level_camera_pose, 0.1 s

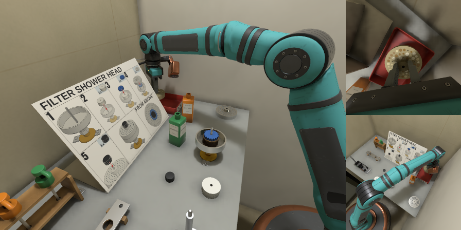R -96 373 791, 0 100 0, -40 0 92, 25. Camera 458, -1 56 83, 100 1 0
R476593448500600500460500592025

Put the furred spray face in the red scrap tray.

R476595448500600500460500592000
